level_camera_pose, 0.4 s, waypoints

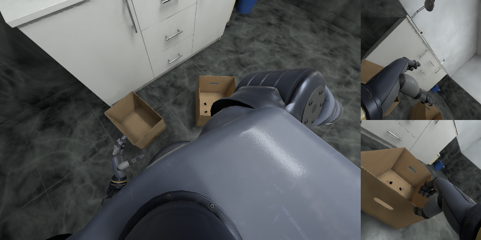R 372 807 359, 5 96 29, -4 -29 96, 39, tips 14 20 124, 21 74 125, 4 74 125, -12 75 122, -28 77 109. L -212 544 81, 70 -8 71, 70 24 -67, 96, tips 15 12 123, 21 -106 124, 4 -106 125, -13 -107 122, -28 -104 102. Camera 1097, 0 93 36, 100 0 0
R593702340505596529496471596039t500500500i500500500m500500500r500500500l500500500 L447636270570492571570524433096t500500500i500500500m500500500r500500500l500500500

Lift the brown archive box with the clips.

R593703340505596529496471596033t501505500i500495500m500496500r500495500l500495500
